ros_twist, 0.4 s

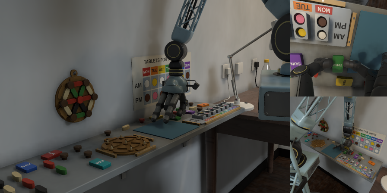R 504 -223 12, 1 5 -100, 26 96 5, 26, tips 0 -27 159, 30 125 157, 0 22 161, -30 121 161. Camera 169 947 340, 37 -91 -19, -93 -37 -4

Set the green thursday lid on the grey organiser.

twist: {linear: {x: 0.000, y: 0.000, z: 0.023}, angular: {x: 0.00, y: 0.00, z: 0.00}}
gripper: {position: 0.011}
thumb: {thumb_x: 0.000, thumb_y: 0.009, thumb_z: 0.000}
index: {index_x: 0.000, index_y: -0.027, index_z: 0.022}
middle: {middle_x: 0.000, middle_y: -0.011, middle_z: -0.002}
ring: {ring_x: 0.000, ring_y: -0.030, ring_z: 0.024}
